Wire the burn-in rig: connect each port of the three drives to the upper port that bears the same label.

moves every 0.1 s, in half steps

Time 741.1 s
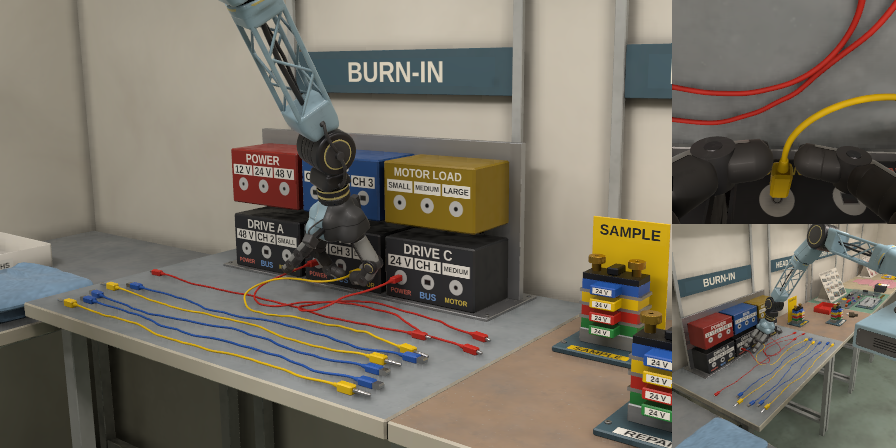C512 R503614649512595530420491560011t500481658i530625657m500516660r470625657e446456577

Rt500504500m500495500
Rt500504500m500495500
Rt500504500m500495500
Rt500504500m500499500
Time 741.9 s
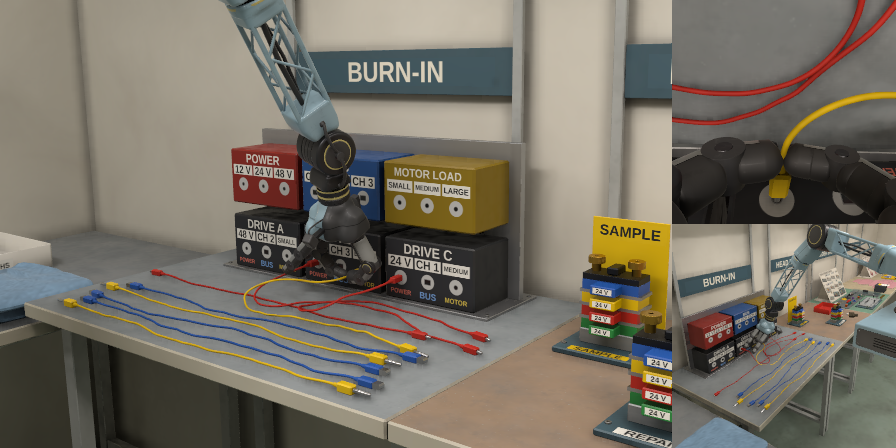C512 R503614649512595530420491560000t500487658i530623658m500510660r470624658e446456577

Ri500492506m500472479r500492506
R505498503i500492506r500492506
R507496509t500517489i500493505m500473481r500492506
R512496512i500497502r500492505
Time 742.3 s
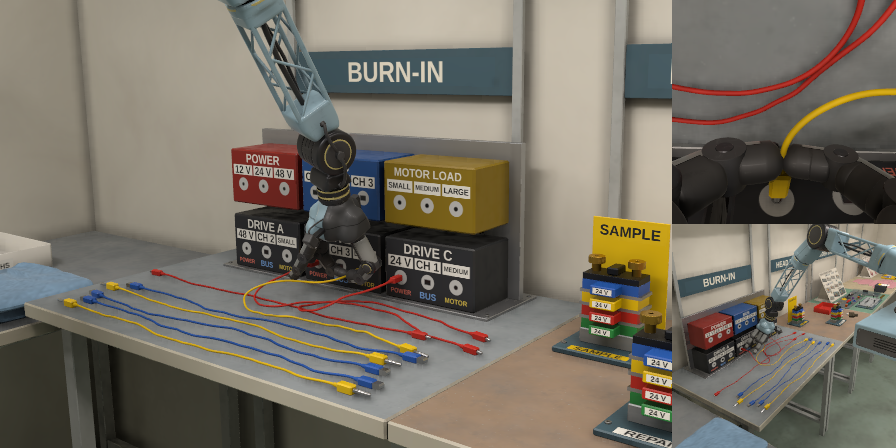C512 R503614649512595530420491560000t500488657i530608670m500509659r470613667e446456577

R514496516m500472480r500492505
R519496520r500495503
R519496522r500494503
R521496523
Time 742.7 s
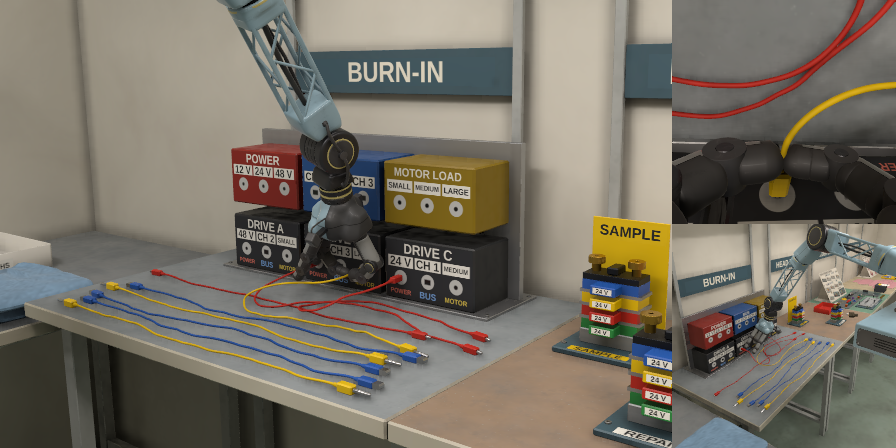C512 R504614651511595530420491560000t500488657i530605672m500509659r470607671e446458578

R521496521
R519496518r500493504
R516496516
hold
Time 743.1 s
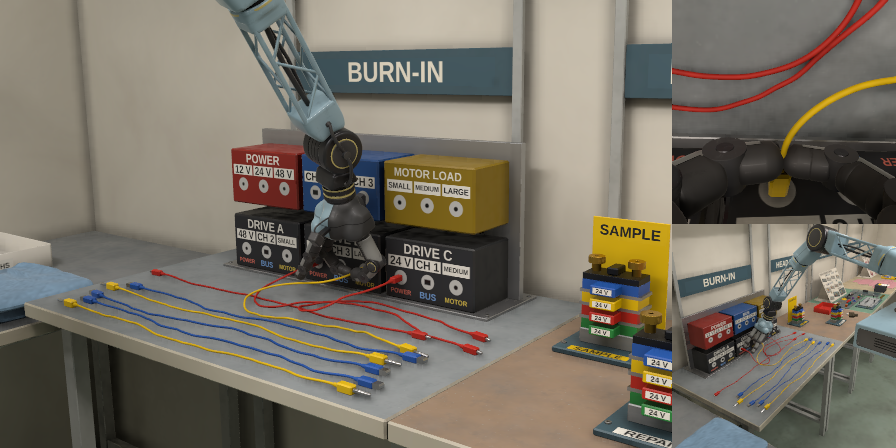C512 R505614652511595530420490560000t500488657i530605672m500509659r470606671e446459578

hold
R507498507t500516490i500505497m500474482r500495503
R500500500t500508494i500510493m500485490r500503498
R500500498t500496499i500516488m500502498r500508495
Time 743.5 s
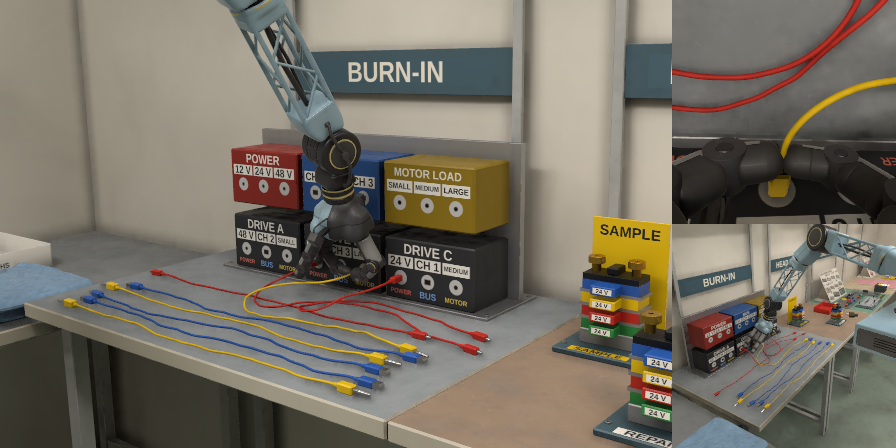C512 R505614651511594531421490560000t500487657i530609670m500509659r470605671e446458577

R498496500t500491501i500511491m500511501r500514490
R494480499498498498500t500490502i500507494m500512501r500515489
R482464499498494500500t500492501i500506494r500513489
R458456506500486500500t500496500m500504500r500507494
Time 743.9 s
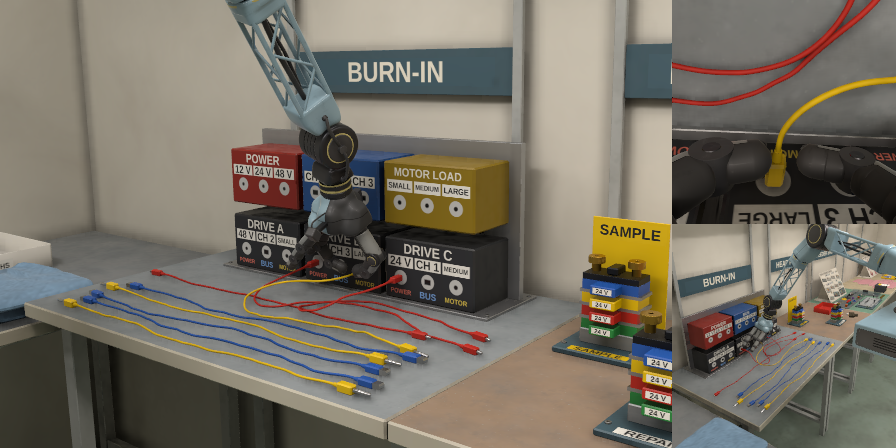C512 R503610651512595530419491558018t500479658i530621660m500520660r470621660e445454577

R436458519500476500500t500499500m500501500
R422474533500468500500m500499500
R417488542500464500500t500501500
R413502544502462500500i500501500e493496511
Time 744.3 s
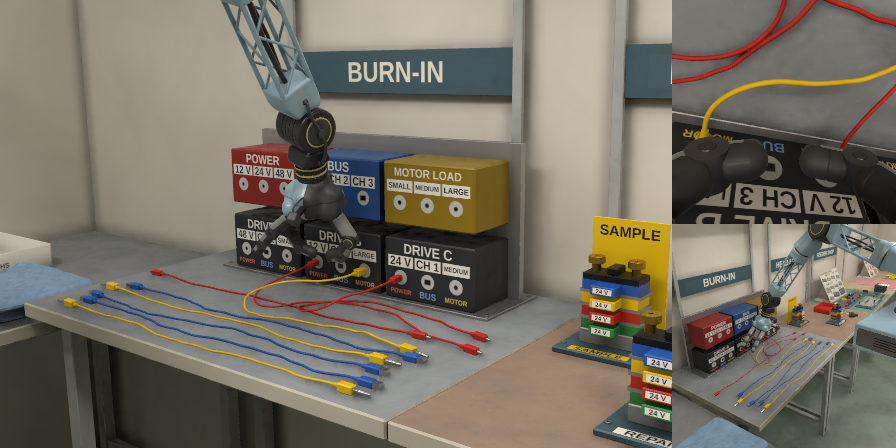C512 R488604657506595532409492541019t500477658i530624657m500520660r470625657e443447577

R416502548502460500500
R414502546502460500500
R416502548502462502500
R416504546502462502500
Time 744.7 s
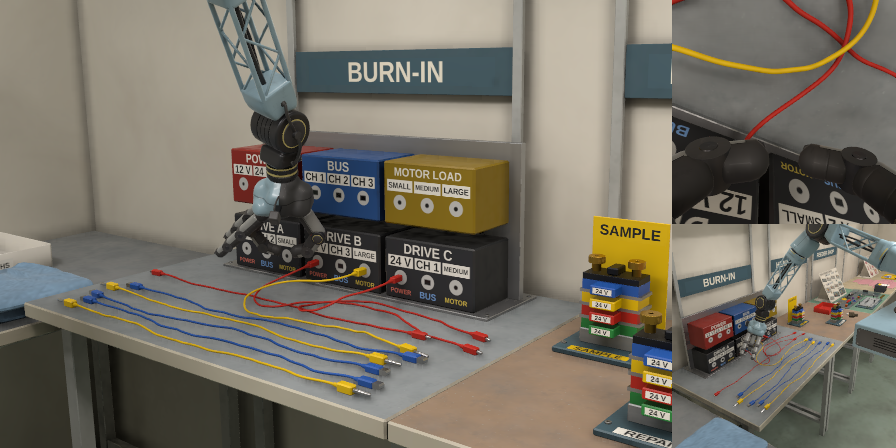C512 R471605667497594534401492514019t500478658i530625657m500520660r470625657e442447580

R416504546502462502500
R414504546502460500500
R414502548502460500500
R414502548500462502500
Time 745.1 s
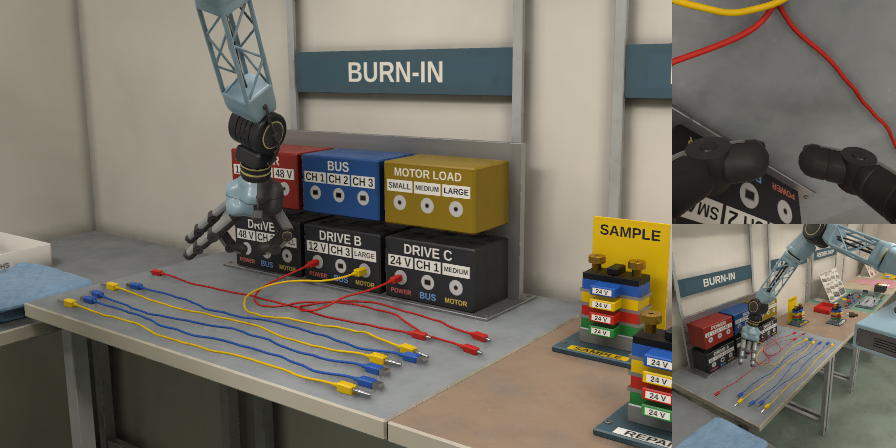C512 R453605676487594533401492485018t500478658i530625657m500520660r470625657e440450584

R416502548500462502500
R416504546502462502500e486522532
R414504546502460502500
R414502548502462502500
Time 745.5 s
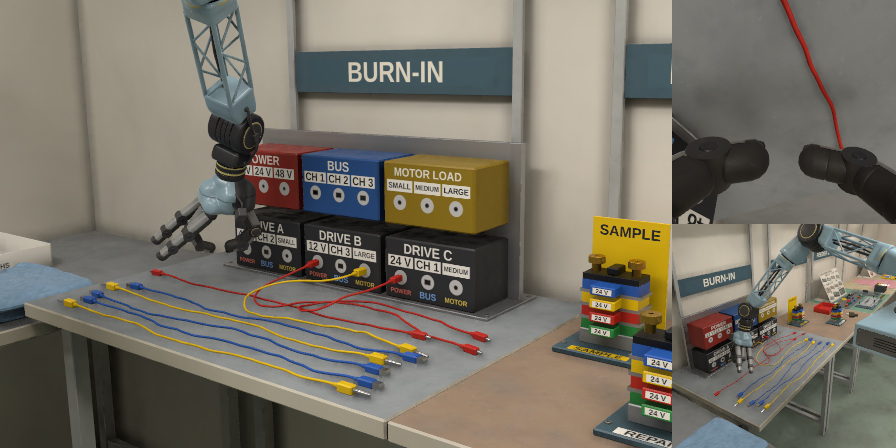C512 R437606685479593529408491462018t500478658i530625657m500520660r470625657e437454590

R416502548502462502500
R416504548502462502500
R416502548500462500500
R418504546500464500500
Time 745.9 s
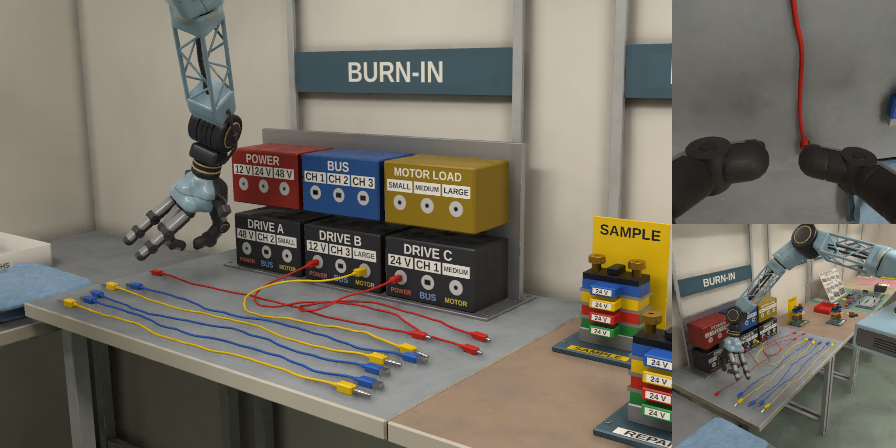C512 R417607696470593522424491435018t500478658i530625657m500520660r470625657e433460598

R425508543502466502500
R438516535502472502500
R450522529500478502500
R465526521500484500500
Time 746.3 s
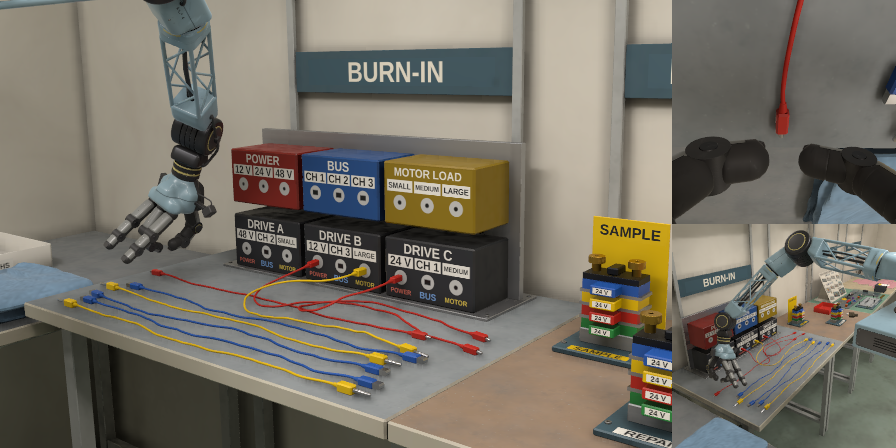C512 R403609703465592516440491421018t500478658i530625657m500520660r470625657e428467606

R481528511e501542506
R494518503502498500500e508528497
hold
hold
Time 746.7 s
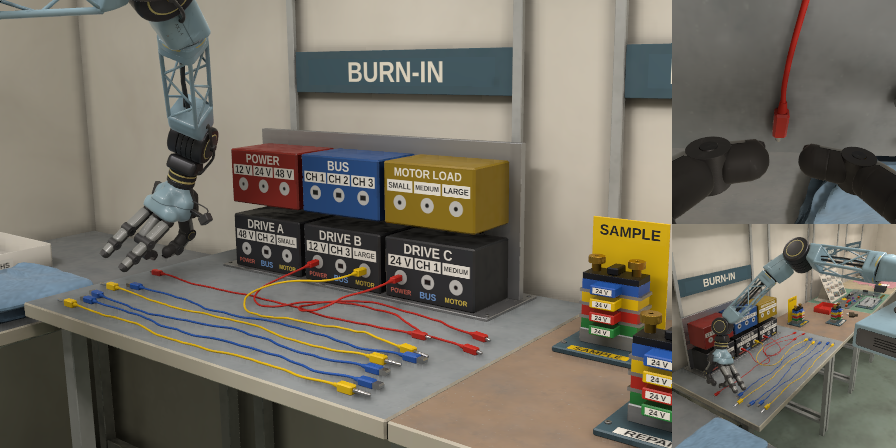C512 R401613705465592515443491418018t500478658i530625657m500520660r470625657e428473607

R500500500500500500500
hold
hold
R498512500
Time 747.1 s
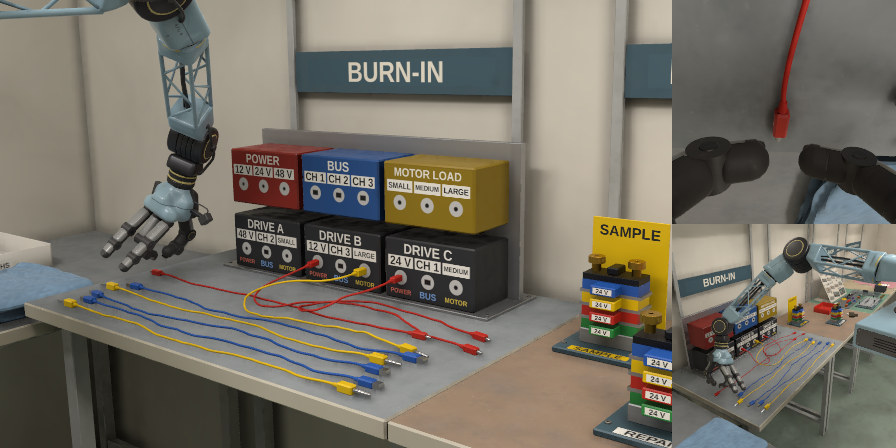C512 R401613705465592515443491418018t500478658i530625657m500520660r470625657e428473607

R498526500500498500500
R498538500
R498538500
R498532498
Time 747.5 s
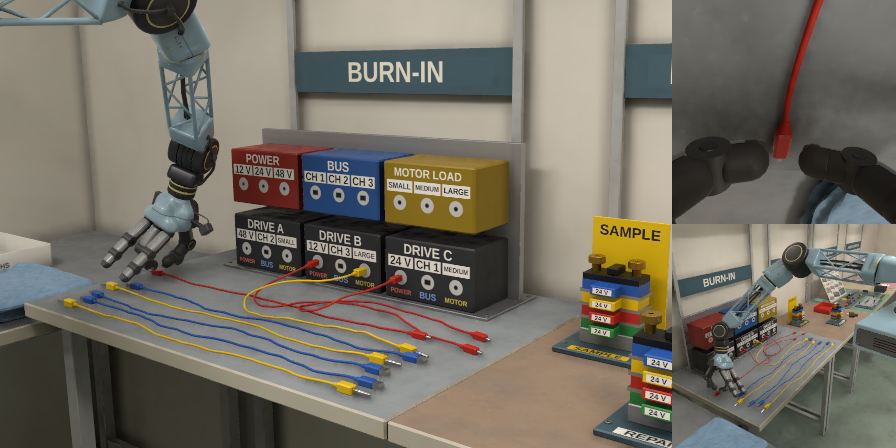C512 R400620705465592514444491418018t500478658i530625657m500520660r470625657e427479608

R500524500
R500512500
hold
Rt500499501
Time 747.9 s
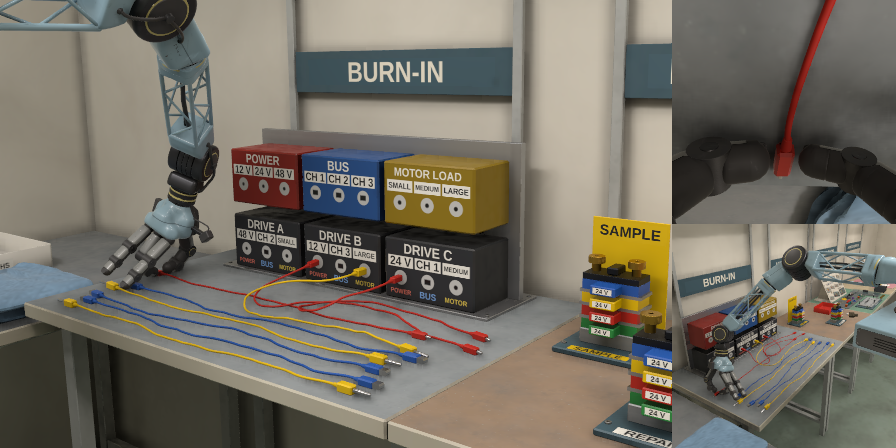C512 R401623705465592515444491418018t500479657i530625657m500520660r470625657e427481608

hold
Rt500500501m500499500
Rt500504501m500495500
hold
Rt500504501m500495500
Rt500503501m500495500
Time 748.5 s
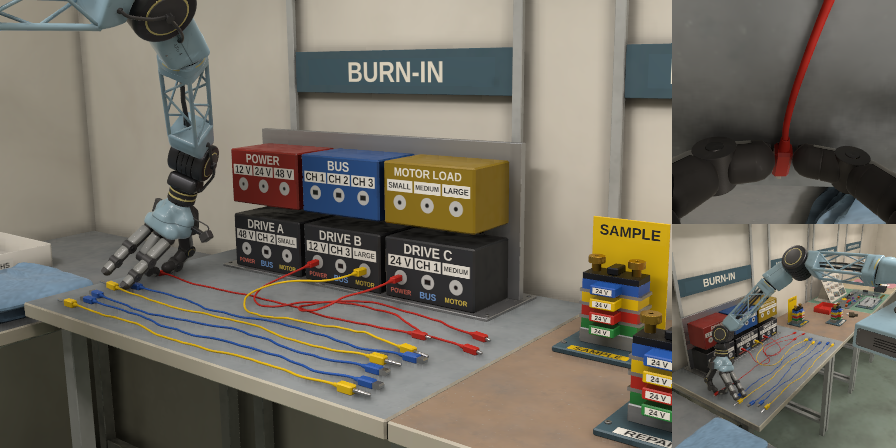C512 R401623705465593515443492418010t500482657i530625657m500516660r470625657e427481608

Rt500498501m500499500
Rt500505497i500498502m500489494r500497503
Rt500513492i500494505m500478486r500493506
Rt500518489i500491508m500472480r500493506
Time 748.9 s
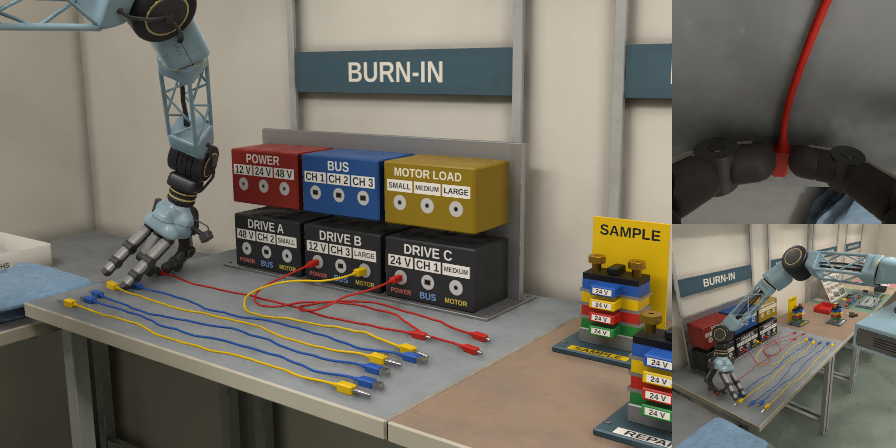C512 R400623705465593515443492418006t500483657i530623658m500512659r470622659e427481608

Ri500492507r500492506
Ri500492506m500473482r500492506
Rt500518490i500491507r500492506
Ri500489508m500472481r500492505
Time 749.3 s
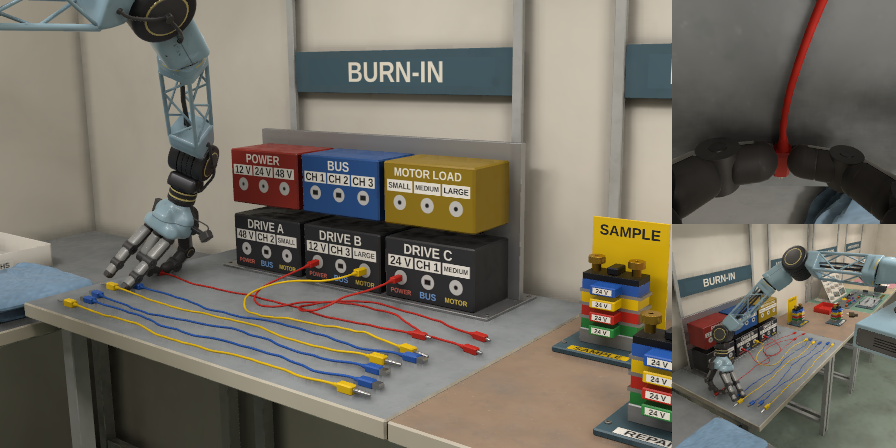C512 R400623704464592513444490418005t500484657i530618663m500512659r470612667e427481609

Rt500518489r500492505
Ri500491506r500492505
Ri500507494r500513491
Ri500511490r500517488
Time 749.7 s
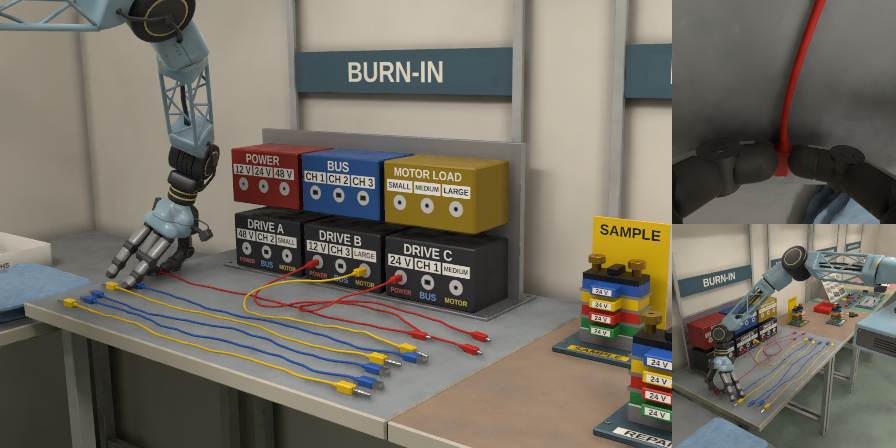C512 R400622704464592512444489418005t500484657i530614666m500513659r470605672e426481609

Rr500514489
Ri500511489r500509492
Ri500509492r500507494
Ri500504497
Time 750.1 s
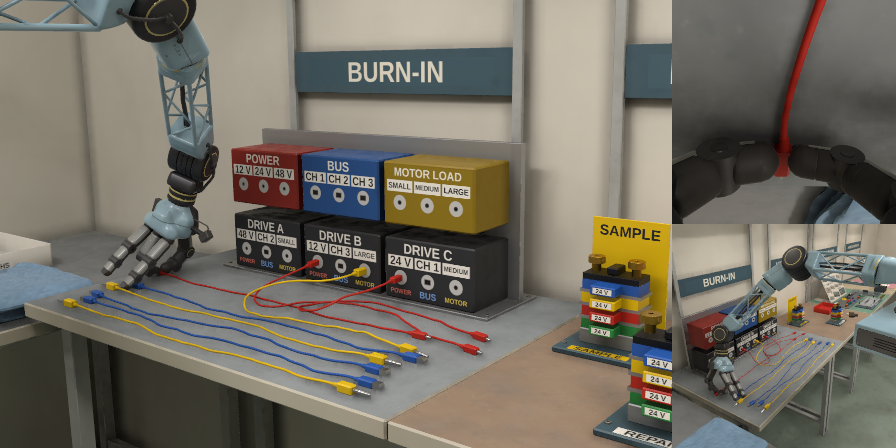C512 R400623705465592514444491418005t500484657i530623658m500513659r470624658e427481608

Ri500499500
hold
hold
hold
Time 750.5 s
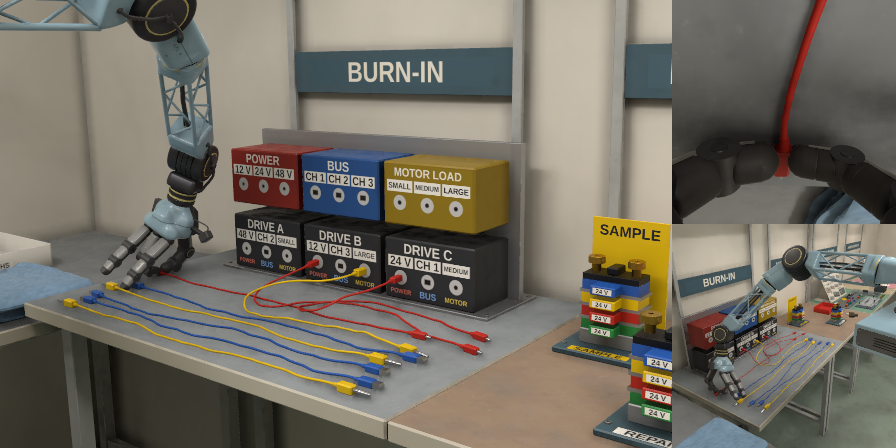C512 R400623705465592515443491418005t500484657i530622659m500513659r470627655e427481608

R502482500
R504460499500506500500
R512438496500516500500
R519434493500526500500
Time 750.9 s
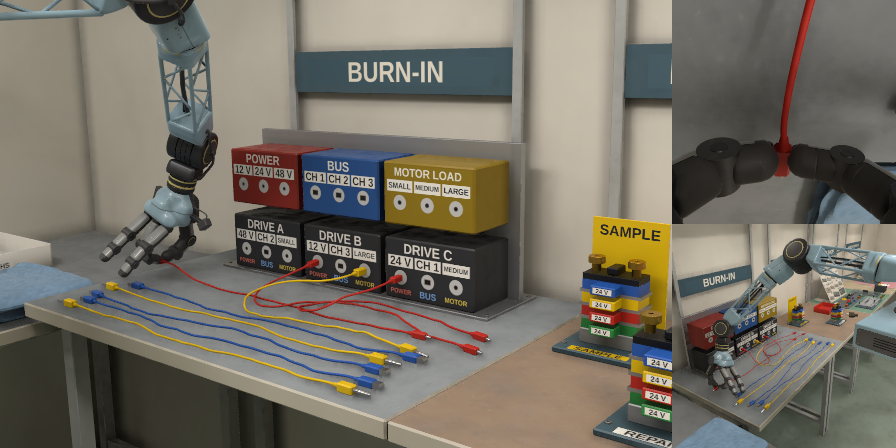C512 R402614704466593517437492422005t500484657i530622659m500513659r470627655e428474607

R525444492500534502500
R525458492500538502500
R527472492500540500500
R527480492500540500500
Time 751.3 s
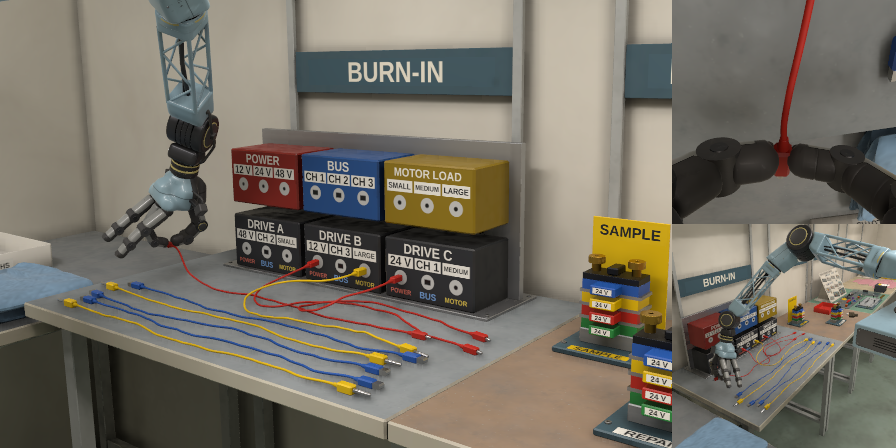C512 R408606703472592526419492443005t500484657i530622659m500513659r470627655e429461603

R525486492500540500500
R527488492500540500500
R527492492500538498500
R527494492500538498500
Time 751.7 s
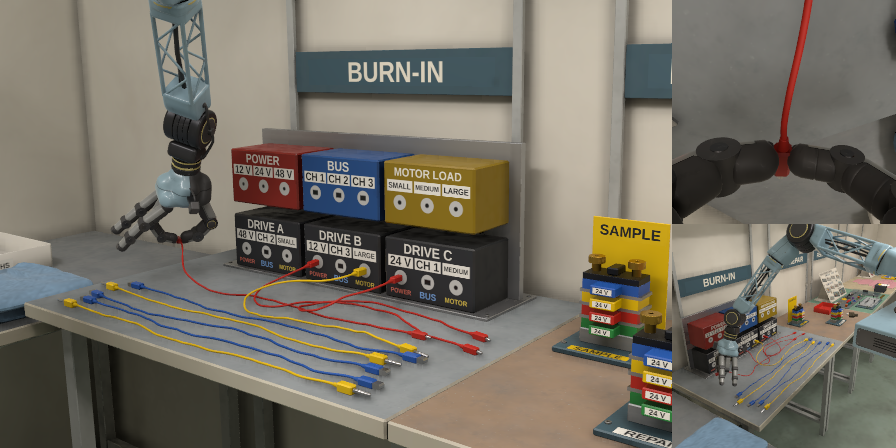C512 R413604702481592533406492468005t500484657i530622659m500513659r470627655e426452604

R525496492500540500500
R525498492500540500500
R525498492500540498500
R525500494500540498500
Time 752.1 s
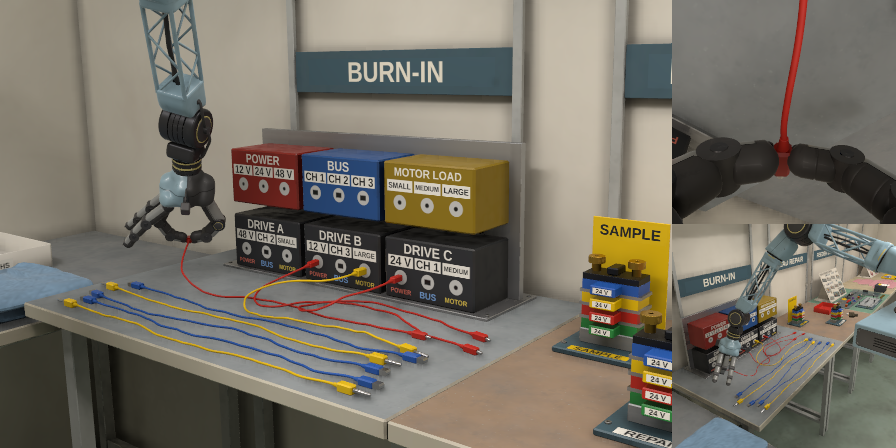C512 R419604700491593537400492496005t500484657i530622659m500513659r470627655e420446607

R525502494500540498500
R527504494500540498500
R527504494500540498500
R525506494500540500500
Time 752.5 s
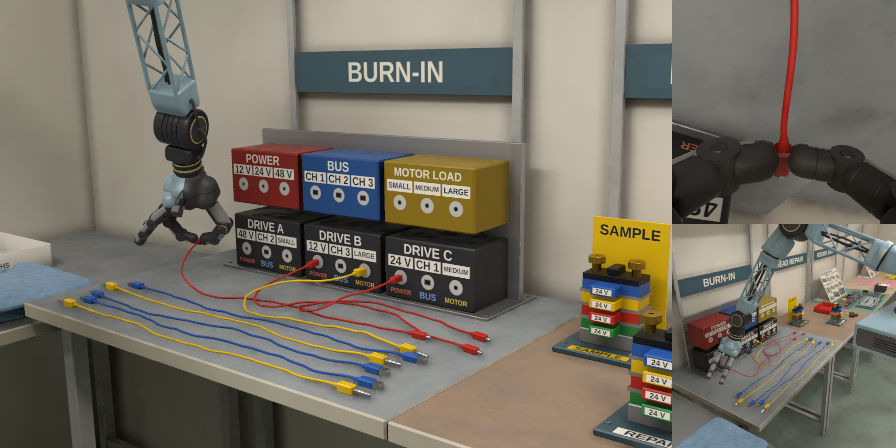C512 R424605700501593538403492522005t500484657i530622659m500513659r470627655e411441613

R525512492500540500500
R525516494500540498500
R524518497498538498500
R527520502498534498500
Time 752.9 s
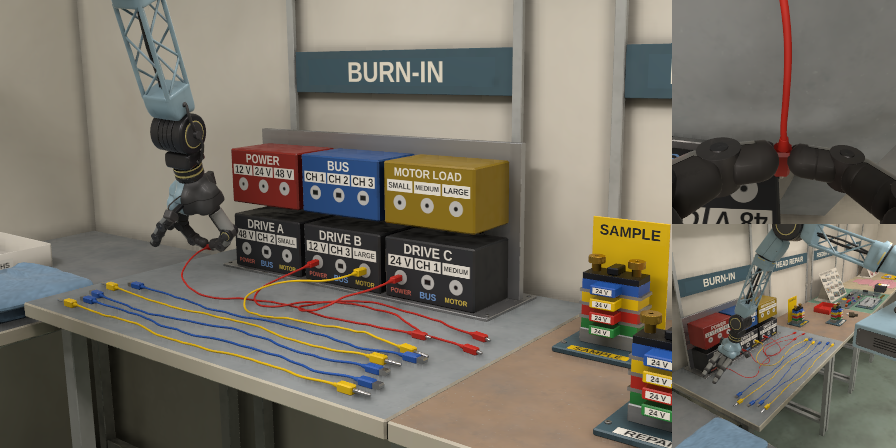C512 R431608698513593535414492551005t500484657i530622659m500513659r470627655e401442621

R531522508500530498500
R535520517500524498500
R529516522500516498500
R525512523500508500500
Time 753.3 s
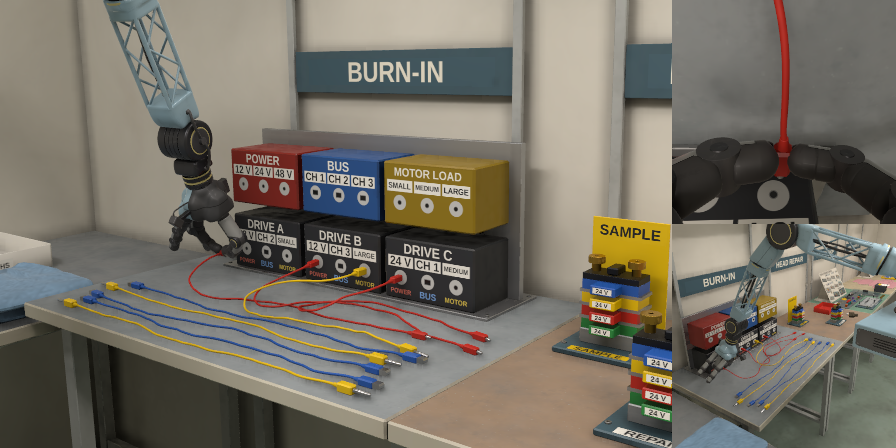C512 R437612701518593533423493563005t500484657i530622659m500513659r470627655e395448627

R516506514
hold
hold
R498500498500500498500
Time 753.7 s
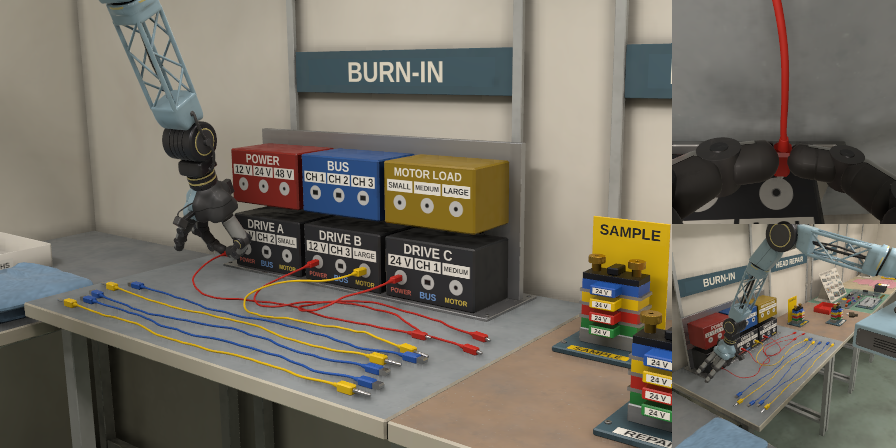C512 R439613703518593533423493564005t500484657i530622659m500513659r470627655e395450627

hold
hold
R507498505
R512498512500500502500
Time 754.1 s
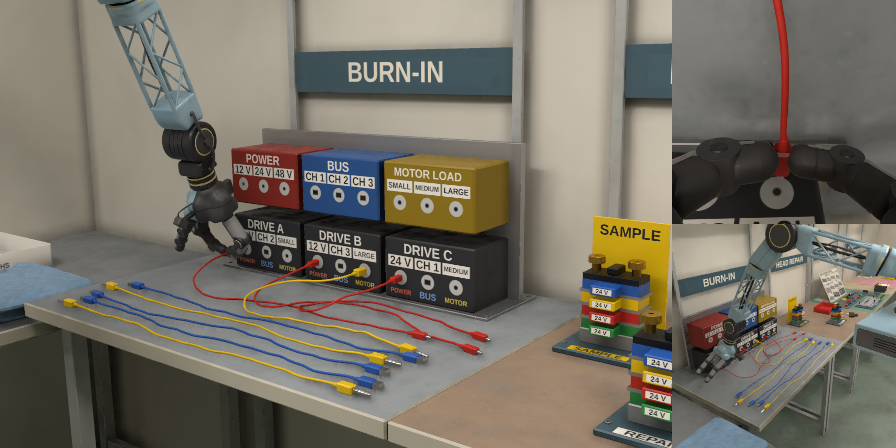C512 R439613704519593532423493564005t500484657i530622659m500513659r470627655e394450628

R516498516
R516498516
R514498514
R514500514
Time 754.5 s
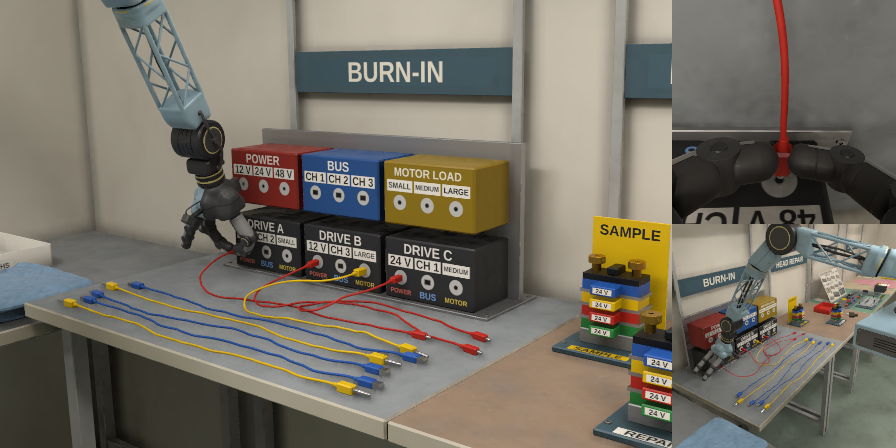C512 R442612707518593532423493564005t500484657i530622659m500513659r470627655e396452627

R514500516e495514507
R514500516e491514509
R515498518e495514507
R517498522e501514504
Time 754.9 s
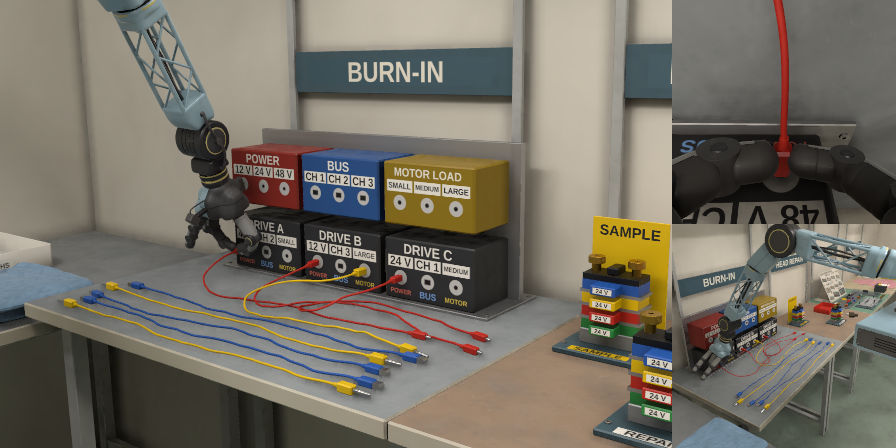C512 R444613709518593532423493564005t500484657i530622659m500513659r470627655e395455628

R517498520e502512502
Re502508502
hold
hold
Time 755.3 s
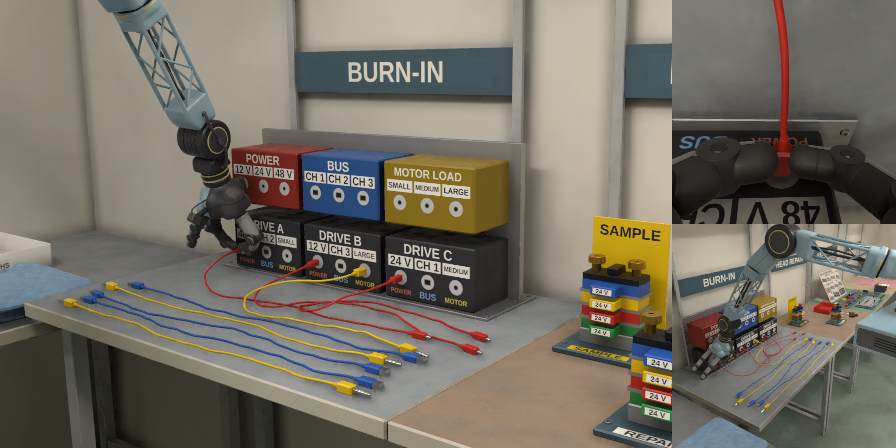C512 R445612709518593532424493564005t500484657i530622659m500513659r470627655e395455628

R505500507500500500500t500514492i500496504m500478486
R500500502t500505497i500499501m500491496
Rt500499500i500500499m500499500
R500498500i500502498m500501500
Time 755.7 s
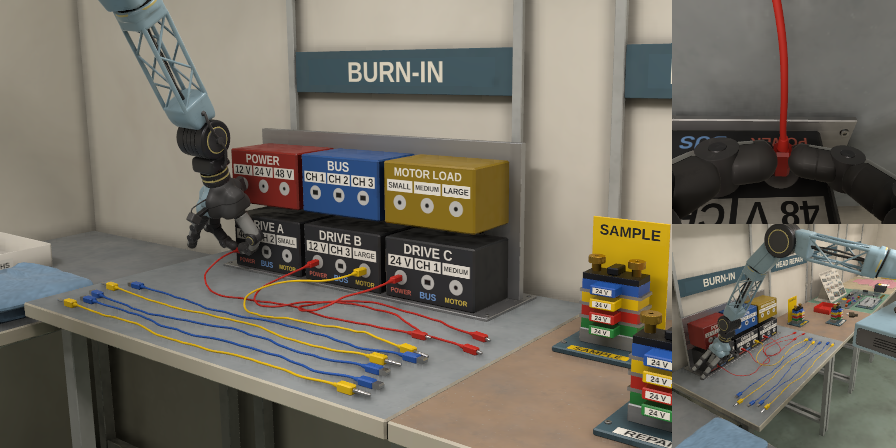C512 R444612709518593532424493564007t500483657i530620660m500513660r470627655e395454628

R497482494500498500500t500499500
R490464489500494500500m500501500
R477452481500484500500t500497500m500502500
R466458472500474500500t500494500i500501499m500507500r500499501
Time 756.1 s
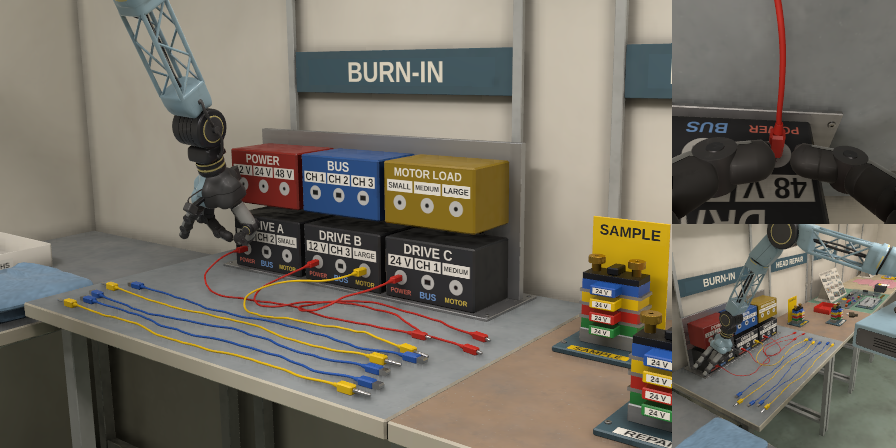C512 R442606707517593533420493560009t500482657i530622658m500515660r470627655e397448626

R460476471500466500500i500502499
R462492473500462500500
R462500475500460502500r500499501
R462502475500460502500
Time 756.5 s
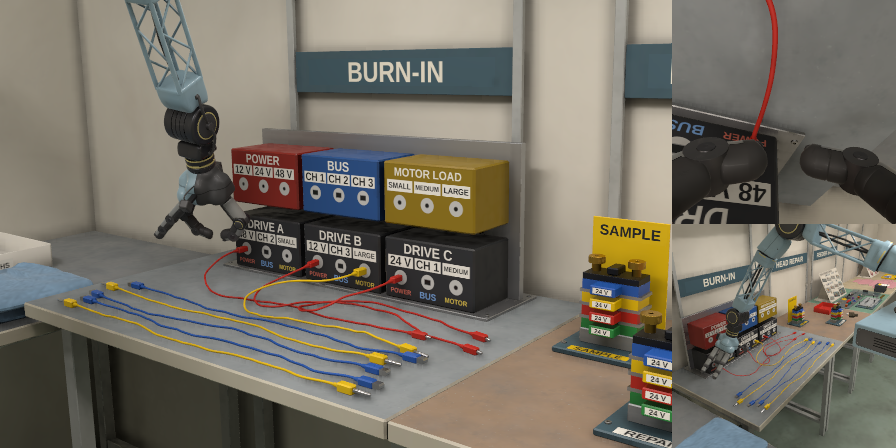C512 R433603701507593537406493534021t500477657i530625657m500521660r470626656e406441617

R462504475500460502500t500500501
R462506475500460502500t500500501
R464506475500460502500
R464504475500460502500
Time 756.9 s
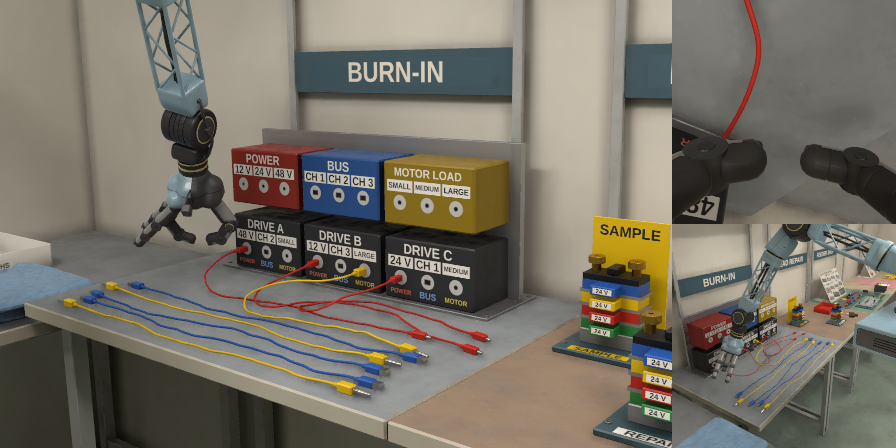C512 R425604696496593537400493506021t500477658i530624657m500521660r470625657e416442609

R462504477500460502500
R462504477500460502500
R462504477500460502500
R462504477500460502500
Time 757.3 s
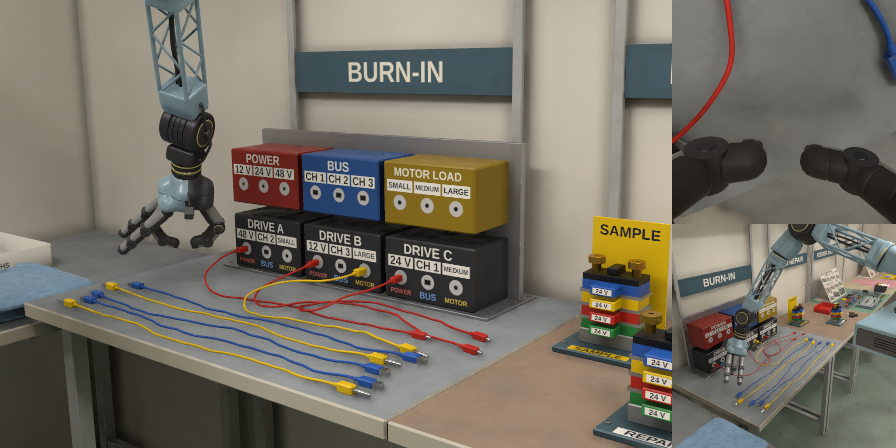C512 R417605692485593535403492477021t500477658i530624657m500521660r470625657e425445602

R462504477500460502500
R462504477498462502500
R462504477498462502500
R461504479500460500500
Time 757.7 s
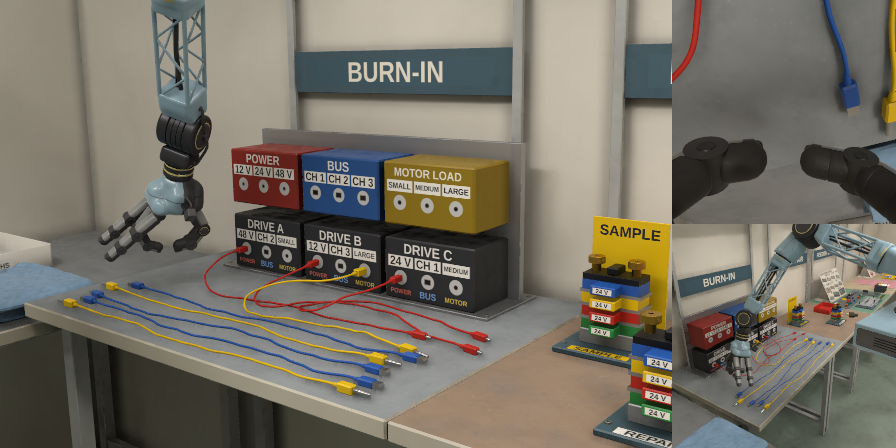C512 R409606687475593528413492451021t500477658i530624657m500521660r470625657e431449597

R463504479500460500500
R461504479500460502500
R463506479498462502500
R467508478498466502500
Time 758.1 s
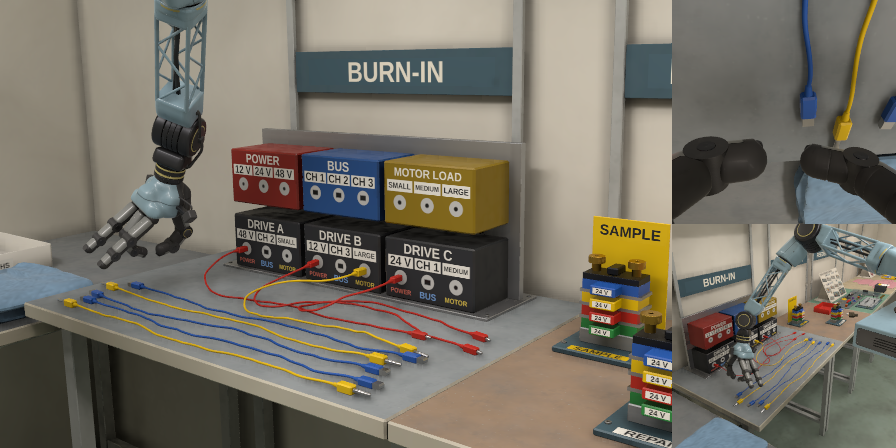C512 R402606683469593521428492431021t500477658i530624657m500521660r470625657e434453594

R471514484500470500500
R476522487500476500500
R483528492500484500500
R489530495500492502500
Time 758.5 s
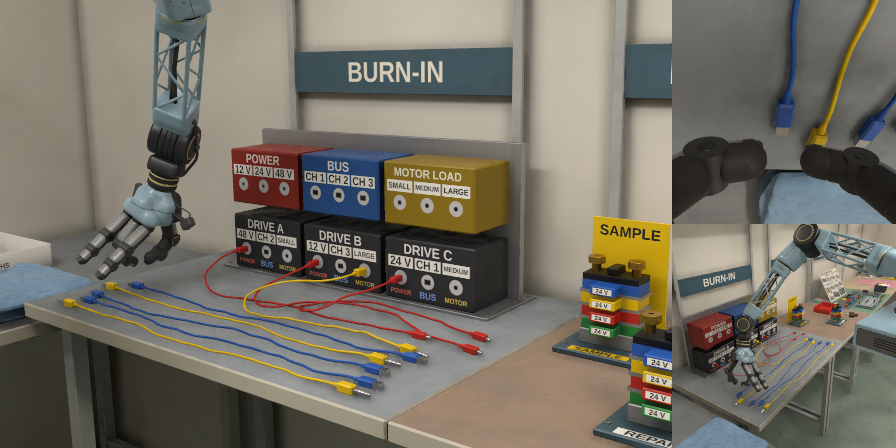C512 R396611680465592515442492419021t500477658i530624657m500521660r470625657e435458595

R495520497500496500500
hold
R500500500500500500500
hold
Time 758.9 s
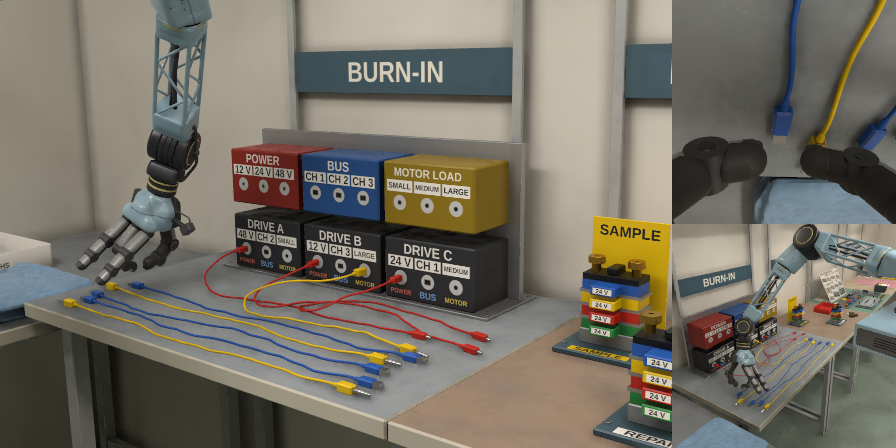C512 R396613679465592515443492418021t500477658i530624657m500521660r470625657e436461595

R500502500
R498512498500496500500
R496524499500492500500
R496536499500492500500e508542499
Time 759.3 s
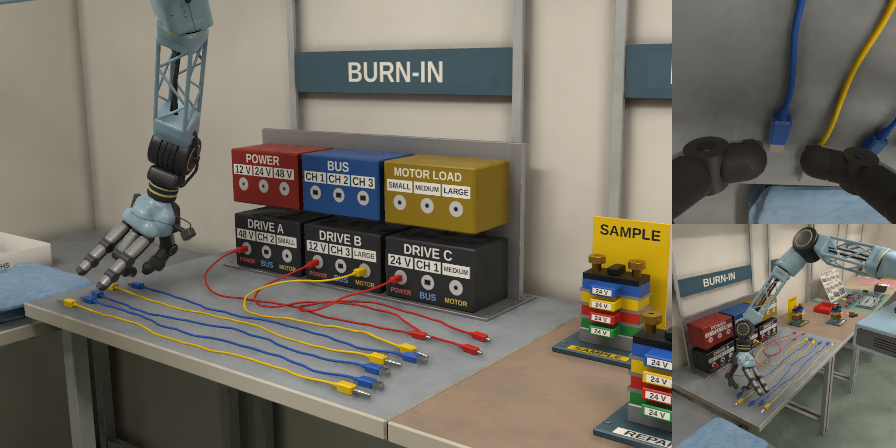C512 R395616679464592514446491416021t500477658i530624657m500521660r470625657e436464595

R498538500500494500500e508546499
R498534498
R500524500500498500500
R500514500
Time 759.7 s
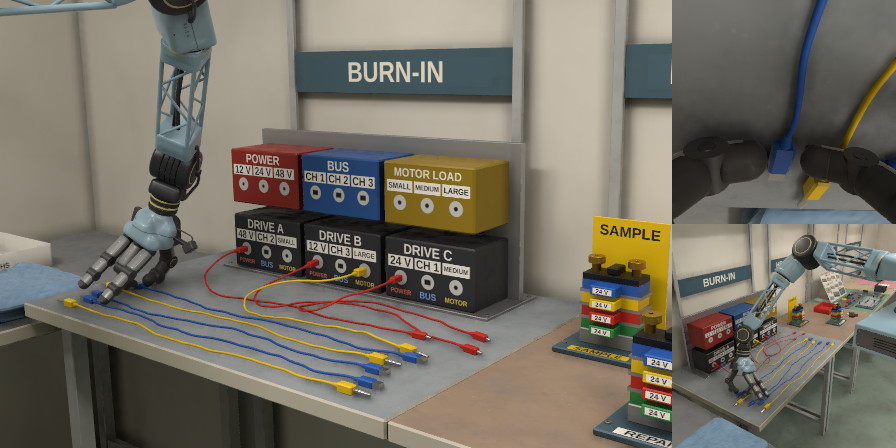C512 R395623679464592513448491415020t500477657i530625657m500521660r470625657e437471595

hold
Rt500499501
hold
Rt500500501m500499500
Rt500504501m500495500
hold
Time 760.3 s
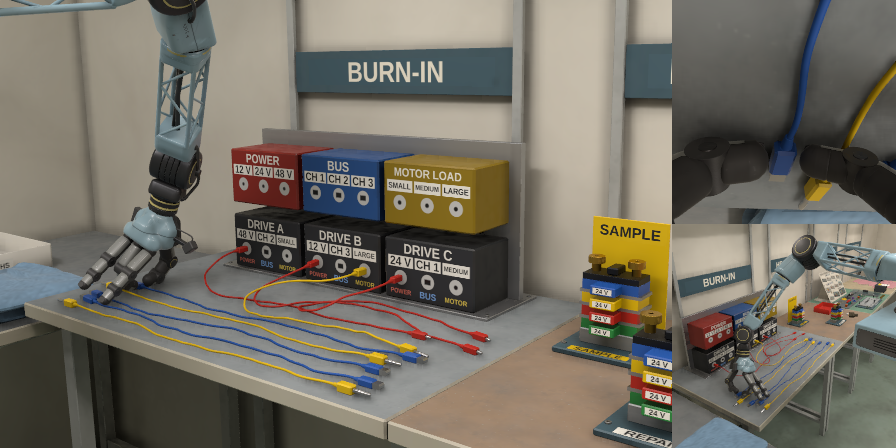C512 R395623679464592513448492415018t500478657i530625657m500520660r470625657e437471596

Rm500495500
Rt500503501m500495500
Rt500501500m500495498r500499501
Rt500509496i500496503m500484491r500496503
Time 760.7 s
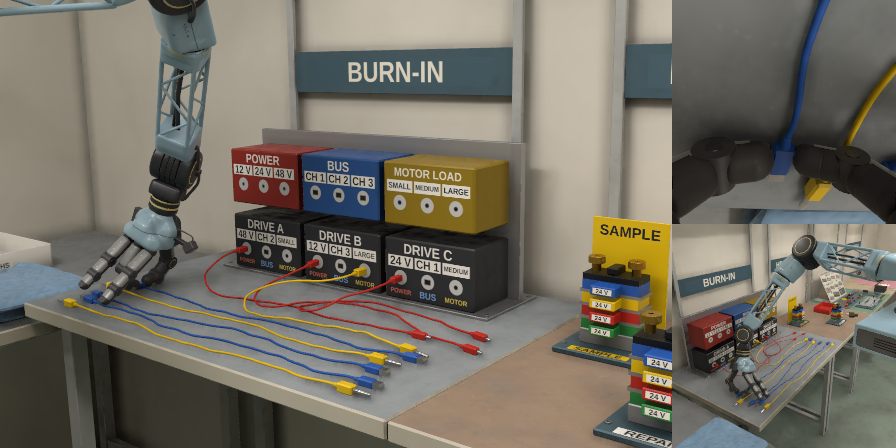C512 R395623679464592513448491415011t500481657i530625657m500516660r470625657e437471596

Rt500516491i500493506m500474483r500492506
Rt500518490i500493506m500472481r500492506
Ri500492506r500492506
Rm500472482r500492506
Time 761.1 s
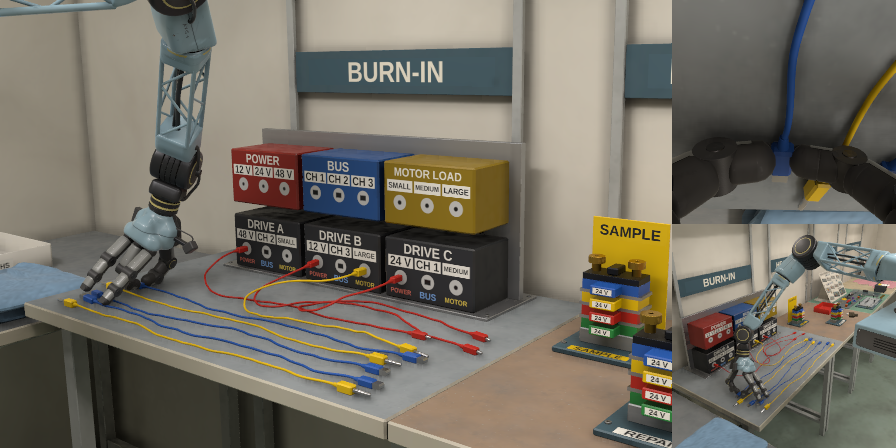C512 R395623679464592512448491415008t500482657i530622659m500514659r470616664e437471596

Ri500492506r500492505
Rt500518489m500472481r500492505
Ri500505496r500509494
Rr500514490
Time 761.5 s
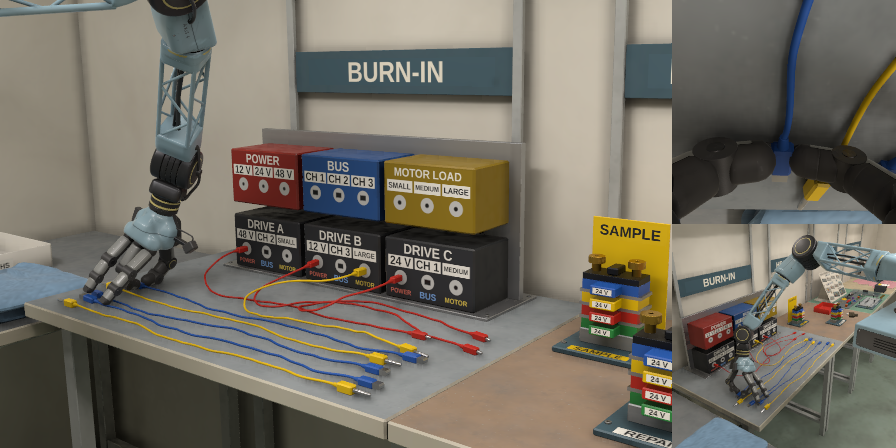C512 R395623679463592512448490415008t500482657i530621660m500514659r470610668e437472596

Rr500515488
Rm500471481r500508493
hold
Rr500506494
